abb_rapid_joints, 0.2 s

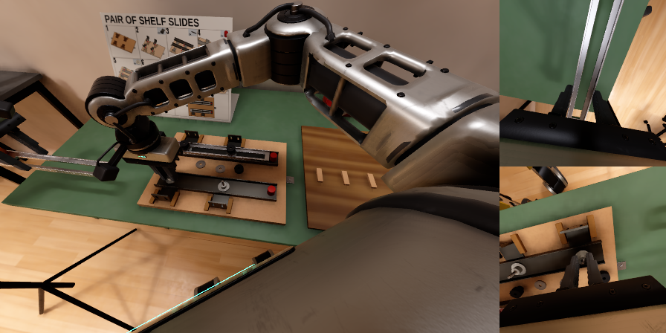R joints 92 3 -101 86 -87 80 -64, 403 61 31, 0 0 -100, 54 84 0, 15. L joints 97 44 -104 63 99 -85 76, 555 344 77, 0 0 -100, -84 54 0, 38. Torso joints 385. Base. Head -25 54. Camera 106 -30 392, 53 -24 -81, -42 -91 0
T_ROB_R: MoveAbsJ [92.0,2.8,-100.6,86.1,-87.1,79.9,-64.5], vmax, fine, tool0;
T_ROB_R: g_MoveTo 14.8;
T_ROB_L: MoveAbsJ [97.4,44.2,-103.5,63.5,98.5,-84.7,75.8], vmax, fine, tool0;
T_ROB_L: g_MoveTo 38.2;
Set_torso [384.7];
Set_base [0.0,0.0,0.0];
Set_head [-24.8,54.4];

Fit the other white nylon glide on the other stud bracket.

T_ROB_R: MoveAbsJ [90.9,2.7,-101.4,85.8,-88.2,78.8,-64.4], vmax, fine, tool0;
T_ROB_R: g_MoveTo 12.2;
T_ROB_L: MoveAbsJ [97.5,44.2,-103.5,63.5,98.6,-84.8,75.7], vmax, fine, tool0;
T_ROB_L: g_MoveTo 29.8;
Set_base [-0.1,0.0,0.0];
Set_head [-24.7,54.4];
